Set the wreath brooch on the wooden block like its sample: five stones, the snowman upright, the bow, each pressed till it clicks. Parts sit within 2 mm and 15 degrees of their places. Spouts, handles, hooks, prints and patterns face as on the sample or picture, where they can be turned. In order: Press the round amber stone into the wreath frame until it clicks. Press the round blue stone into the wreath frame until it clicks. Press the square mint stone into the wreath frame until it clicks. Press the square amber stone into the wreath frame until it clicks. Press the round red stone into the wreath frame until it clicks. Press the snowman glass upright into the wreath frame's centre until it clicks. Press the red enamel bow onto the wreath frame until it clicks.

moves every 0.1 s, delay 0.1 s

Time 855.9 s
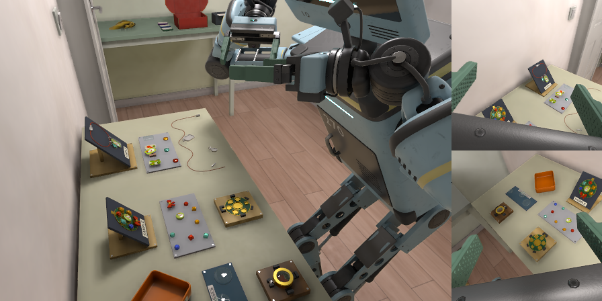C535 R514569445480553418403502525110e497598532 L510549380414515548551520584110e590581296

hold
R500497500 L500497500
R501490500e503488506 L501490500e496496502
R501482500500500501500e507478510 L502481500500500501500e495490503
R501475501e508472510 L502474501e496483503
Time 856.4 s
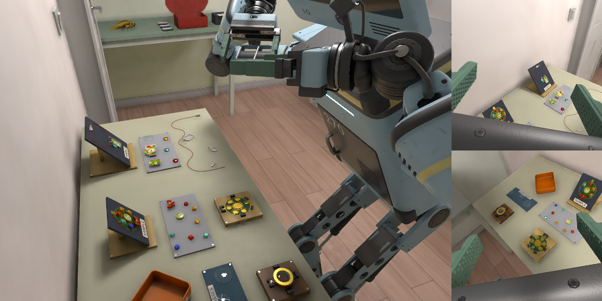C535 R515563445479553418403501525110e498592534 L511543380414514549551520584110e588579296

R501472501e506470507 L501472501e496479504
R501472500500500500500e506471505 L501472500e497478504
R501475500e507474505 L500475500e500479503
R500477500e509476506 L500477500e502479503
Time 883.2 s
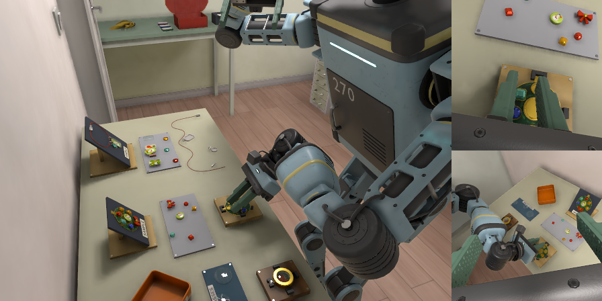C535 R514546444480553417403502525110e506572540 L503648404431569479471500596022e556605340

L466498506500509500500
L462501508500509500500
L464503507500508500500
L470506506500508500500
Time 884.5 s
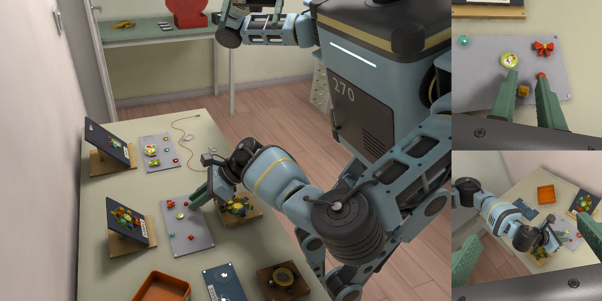C535 R514546444480553417403502525110e506573540 L479652409428569497496500600022e551600342

L501507501
L501507501
L500505500
hold
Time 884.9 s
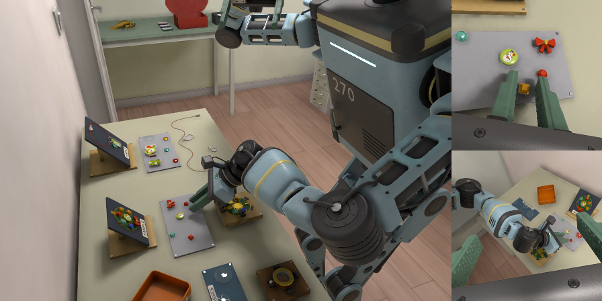C535 R514546445480553417403502525110e506573540 L479655409428569497496500600022e551601342

hold
L500500500500500500478
hold
hold
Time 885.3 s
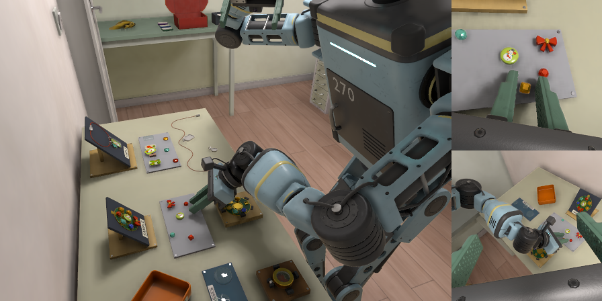C535 R514546444480553417403502525110e506573540 L479655409428569497496500600013e551601342

hold
L500499500
L500496500
L501491500
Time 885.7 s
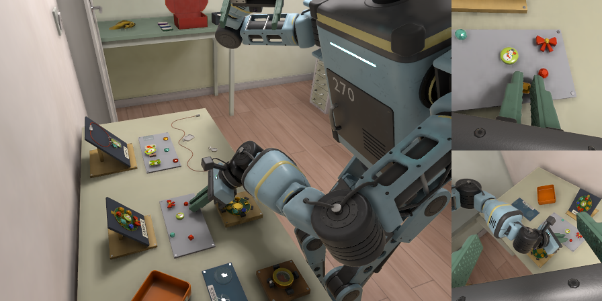C535 R514546444480553417403502525110e506573540 L479654409428569497496499600011e551601342

L506488501500498500500
L512487502500494500500
L522489504500491500500
L532491506500490500500
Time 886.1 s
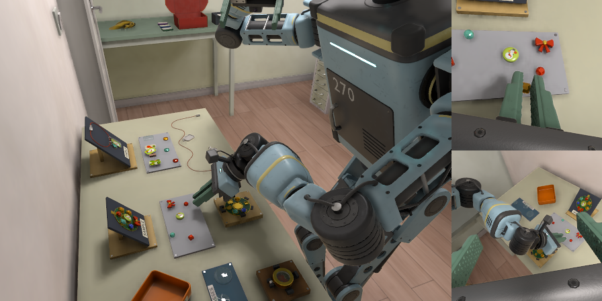C535 R514546444480553417403502525110e506573540 L484649410429569492488499599011e551601342

L537494506499489500500
L537497506499489500500
L531501506500490500500
L523504504500492500500
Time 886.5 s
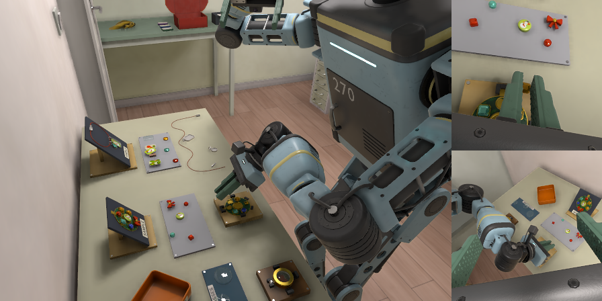C535 R514546445480553417403502525110e506573540 L499647412430569481473499596011e552607347

L514506502500494500500
L506506501500496500500
L502504500
L500502500
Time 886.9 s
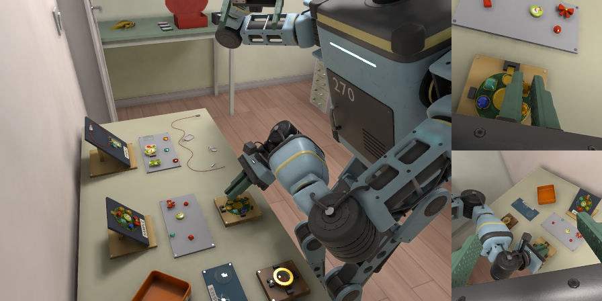C535 R514546444480553417403502525110e506573540 L503649413432569477467499594011e553609350

hold
hold
L501502500
L501504500
L500505500
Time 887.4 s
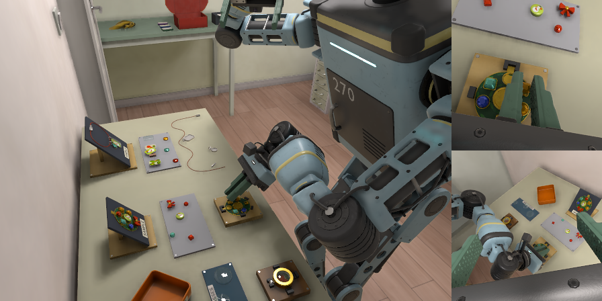C535 R514546444480553417403502525110e506573540 L503650413432569477467499594011e553610350

L499504500
L499504500
L500505500
L500505500
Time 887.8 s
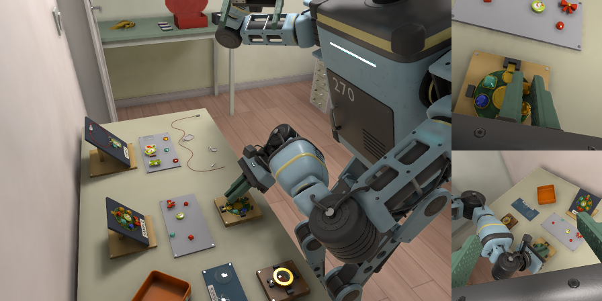C535 R514546444480553417403502525110e506573540 L503652413432569477467499594011e554610350

L500506500
hold
hold
L500503500
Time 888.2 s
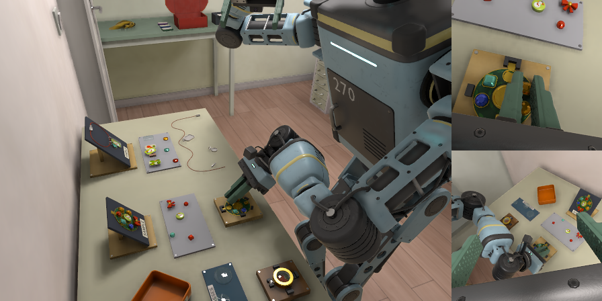C535 R514546444480553417403502525110e506573540 L503652413431568476467499594011e554610350

L500501500500500499510
L500501500500500499506
hold
hold
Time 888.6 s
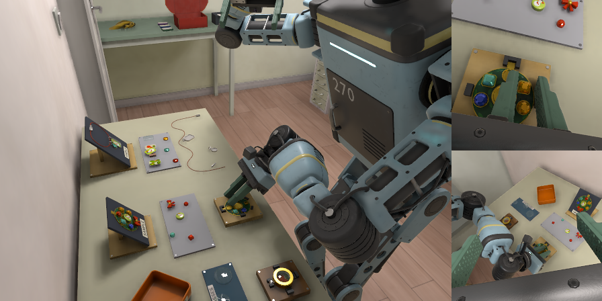C535 R514546445480553417403502525110e506573540 L503653413432569476467500594017e554611350

L500499499
L500495500
L499491500500500500506
L494489500
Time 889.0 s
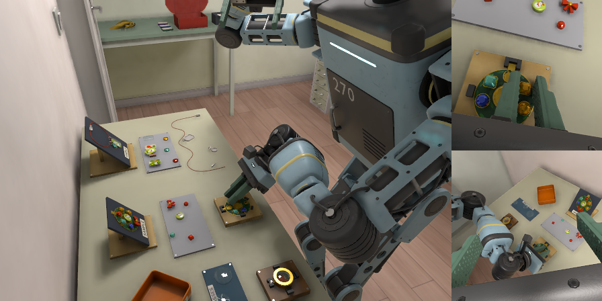C535 R514546444480553417403502525110e506572540 L503651413432569476467500594017e553610350

L489490500
L480493501
L471496500
L463499500
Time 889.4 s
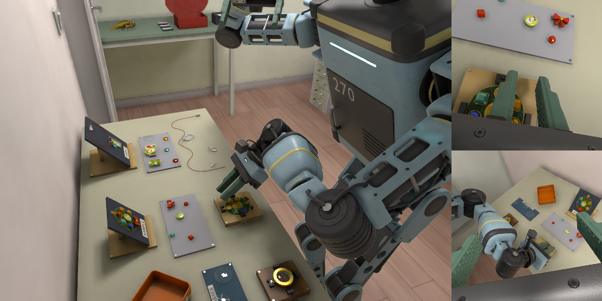C535 R514546444480553417403502525110e506573540 L495648413432569476467500594023e551607351

L459501500e488489509
L461503500500500501500e489490510
L467505500
L475506500
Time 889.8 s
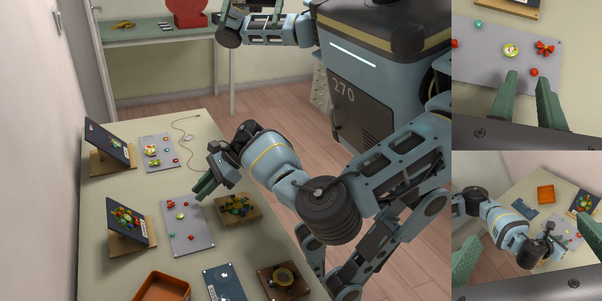C535 R514546445480553418403502525110e506572540 L478649413432569476467500594023e546603355

L482508500
L490507500
L496505500
L499503501
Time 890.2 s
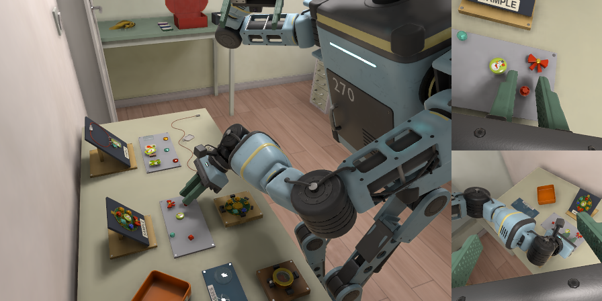C535 R514546444480553417403502525110e506573540 L473652413431569476467500594023e545603358

hold
hold
hold
L500504500
L500507500
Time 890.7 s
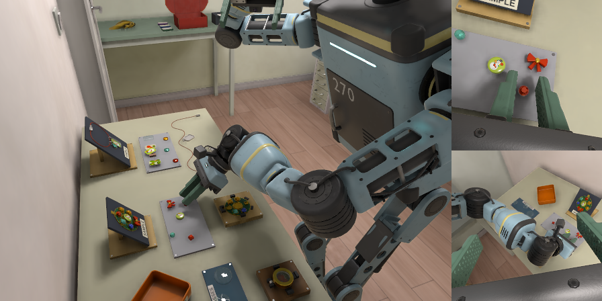C535 R514546444480553417403502525110e506573540 L473653413431569476467500594023e546603358

L500507501
L500505501
L500503500
hold
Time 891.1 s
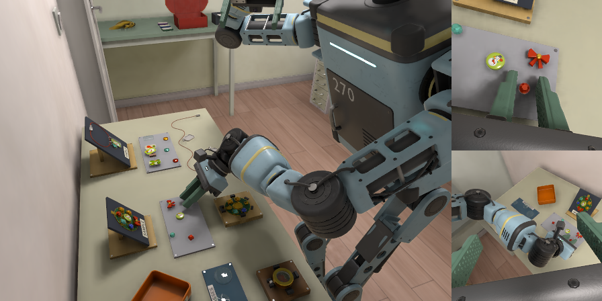C535 R514546445480553417403502525110e506573540 L473655413431569476467500594023e546604359

hold
L500500500500500500477
hold
hold
hold
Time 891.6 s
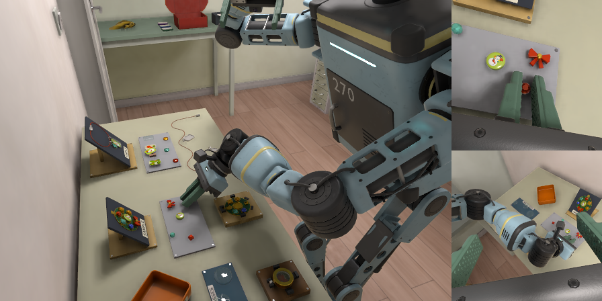C535 R514546444480553417403502525110e506573540 L473655413431569476467500594011e546604359

L500498500
L500493500
L502490499
L507489498
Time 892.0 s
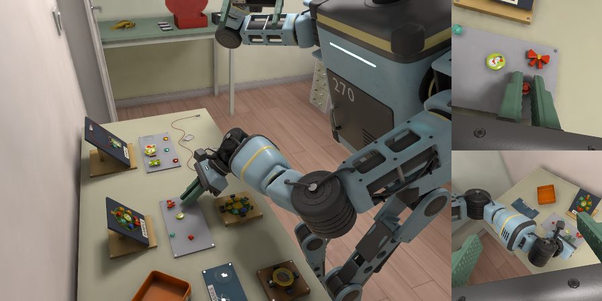C535 R514546445480553417403502525110e506573540 L473653413431569476467500594011e546604358

L515490497
L523490496
L531492494
L538494492
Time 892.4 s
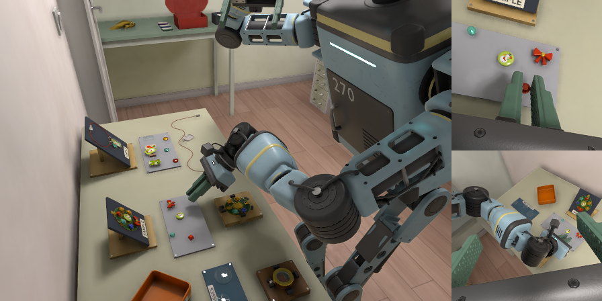C535 R514546445480553417403502525110e506573540 L481649412431569476467499594011e548604352

L539496492
L536499492
L529502494
L522505496
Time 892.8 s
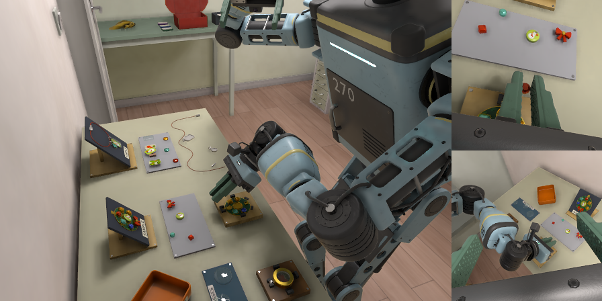C535 R514546444480553417403502525110e506573540 L497647408431569476467499594011e553606346

L515505497
L508506498
hold
L500502500
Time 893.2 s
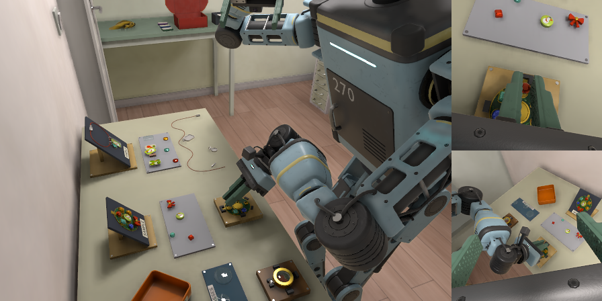C535 R514546444480553417403502525110e506573540 L502650407431569476467499594011e555608344

hold
hold
L501503500
L501505500
L500505500
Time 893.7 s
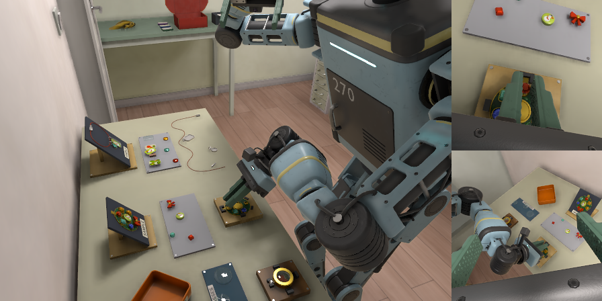C535 R514546444480553417403502525110e506573540 L503651407431569476467500594011e555609345

L499504500
L499504500
L499505500
L500505500
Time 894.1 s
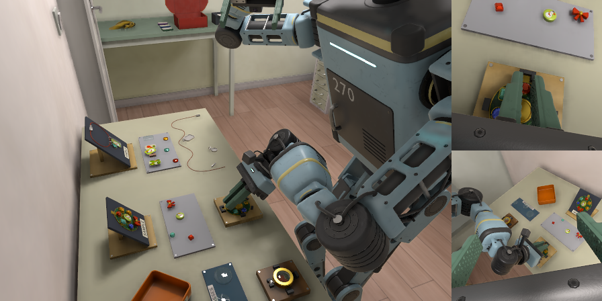C535 R514546444480553417403502525110e506573540 L502652407431569476467499594011e555609345

L501506500
L500506500
hold
hold
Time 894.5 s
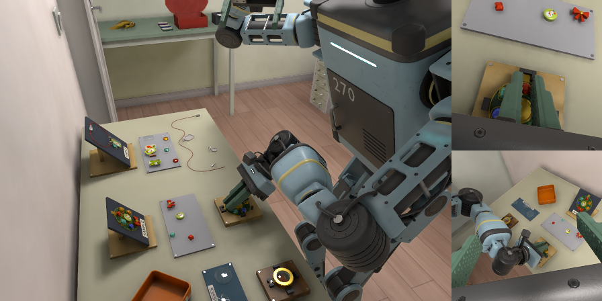C535 R515546444480553417403502525110e506573540 L502653407431568476467499594011e555609345

L499500500500500500500
hold
hold
hold
L500500500
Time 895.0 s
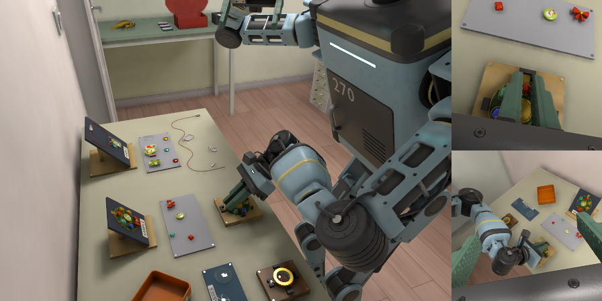C535 R514546445480553417403502525110e506573540 L502653407431568476467500594011e555609345

hold
hold
hold
L500500500500500500510
L500500500500500500503
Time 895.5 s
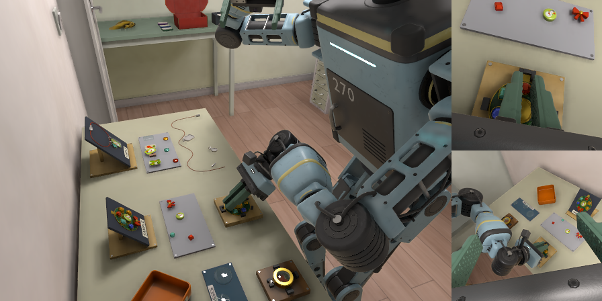C535 R514546445480553417403502525110e506573540 L502652407431568476467499594020e555609345

hold
hold
L500500499500501499503
L500496499
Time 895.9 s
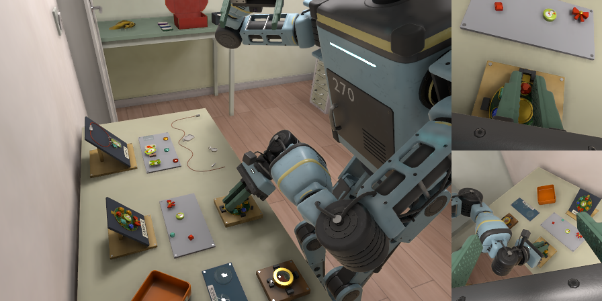C535 R514546445480553417403502525110e506573540 L502652407431568476467500595017e555609345

L499492500500499500514
L494490499501496499500
L487490498501493498500
L477493495501491497500
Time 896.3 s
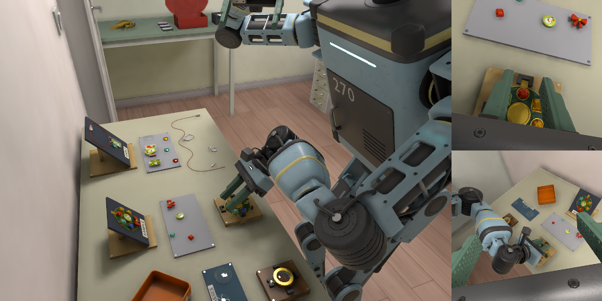C535 R514546444480553417403502525110e506573540 L498648406434570472460500592031e554608346

L469496494501489497500
L461499493502488497500
L457501492502488497500
L460503492502489498500
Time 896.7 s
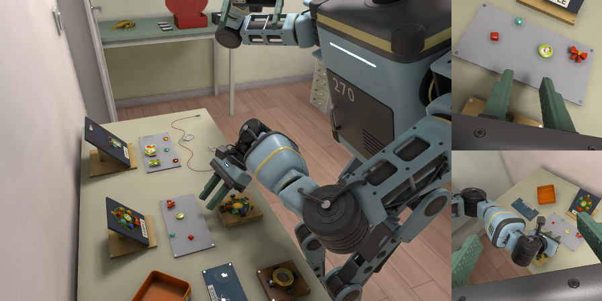C535 R514546445480553418403502525110e506572540 L481648403444574463445500583031e548605354

L466505493502489498500
L474507495502490498500
L482508497502492498500
L490507498501494499500
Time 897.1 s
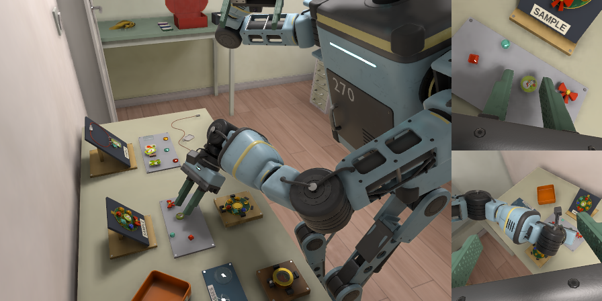C535 R514546445480553418403502525110e506572540 L472651401451576458435500576031e545604362

L495505498500496500500
L498503500500498500500
hold
hold
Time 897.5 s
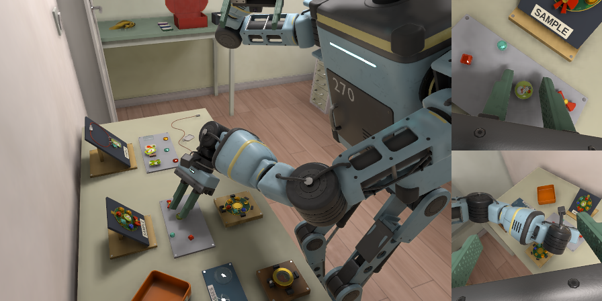C535 R514546444480553417403502525110e506573540 L470652401453577456432500573031e544604365

hold
L500504500
L500507500500501500500
L500507500
L500505500
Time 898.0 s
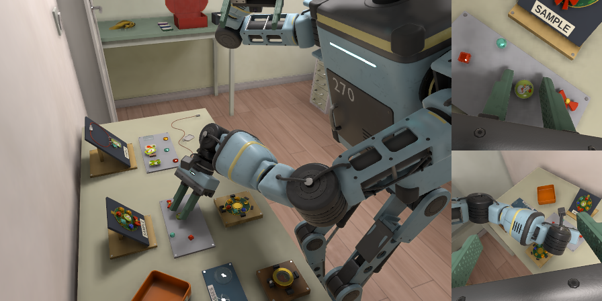C535 R514546444480553417403502525110e506573540 L470655401453577456432500573031e545604365

hold
hold
L500500500500500500469
hold
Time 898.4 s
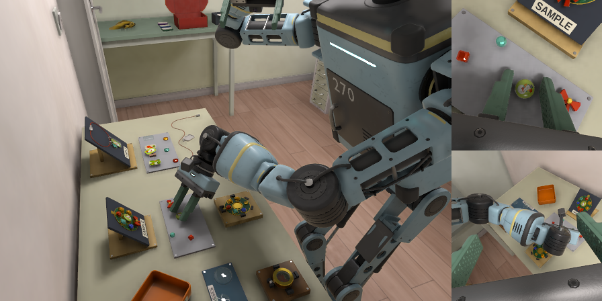C535 R514546444480553417403502525110e506573540 L470655401453577457432500574025e545605365

hold
hold
L500499500
L500496500
L501492500500499500500
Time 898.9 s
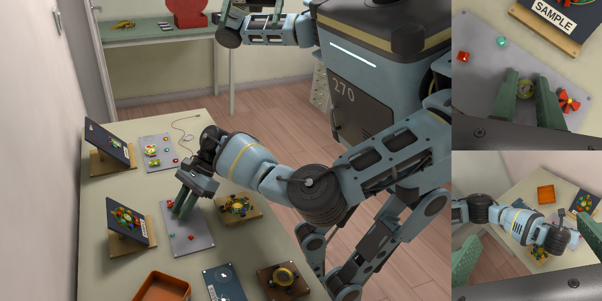C535 R514546444480553417403502525110e506573540 L470655401453577457432500574021e545604365

L505490501500496500500
L511490502500492500500
L519491503500487500500
L527492505500485500500
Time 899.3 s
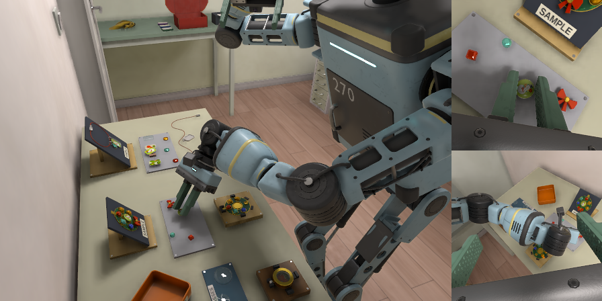C535 R514546444480553417403502525110e506573540 L475650401458577452424499565021e544604366

L535493506500484500500
L539493508500485500500e502505505
L535496509500487499500e488481498
L529498506500489499500e480465495
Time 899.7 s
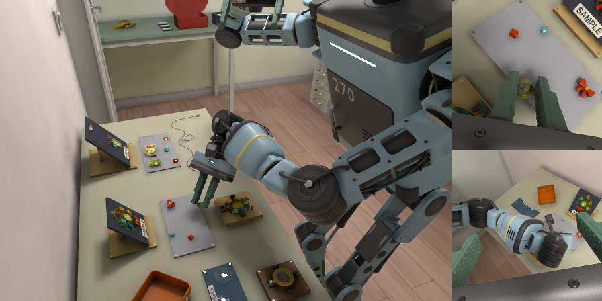C535 R514546444480553417403502525110e506573540 L490648405468577444412499548021e543604367

L525499503500490499500e482466497
L527501504500489499500e486472502
L530501505500486499500e488475506
L528502504500485499500e491480508
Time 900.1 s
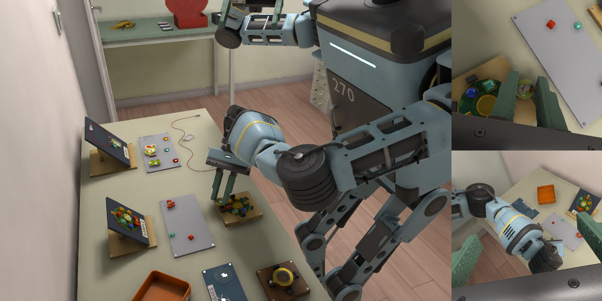C535 R514546444480553418403502525110e506573540 L500648406477576440406499535021e537591368

L523504503500486499500e495488508
L515505503500489499500e497494507
L508505502501492500500e498496505
L504504501501495500500e499498503
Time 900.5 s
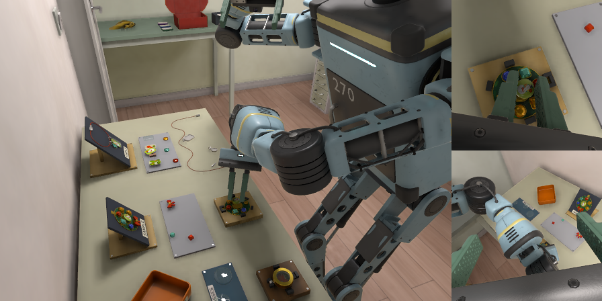C535 R514546444480553417403502525110e506573540 L509649408489577437402500517021e535588371

hold
hold
L499503500
L499505500e498496502
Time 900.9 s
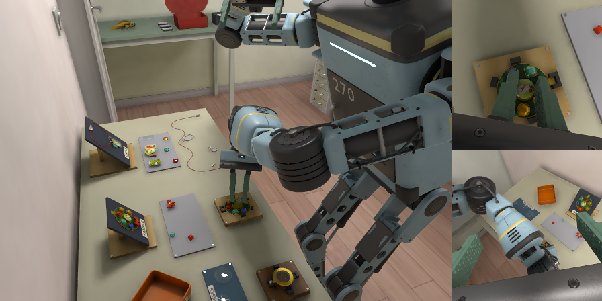C535 R514546444480553417403502525110e506573540 L509650408490577437401499514021e535587371

L499506500e497493503
L499504500e498493503
L500504499e498495502
L500504500e498495502
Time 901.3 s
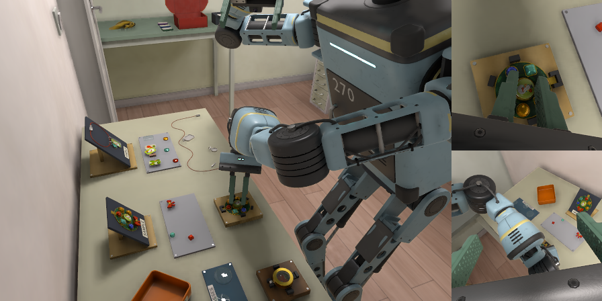C535 R514546445480553417403502525110e506572540 L509652408490577437401499514021e534585372

L500505500e498496503
L500505500e499496504
L500506500
hold
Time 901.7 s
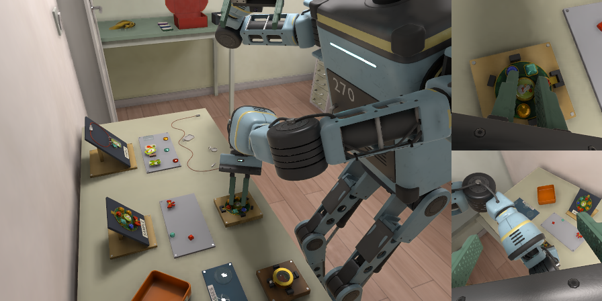C535 R515546445480553417403502525110e506572540 L509653408490576436401499514021e534583373

hold
hold
L499500500500500500500
hold
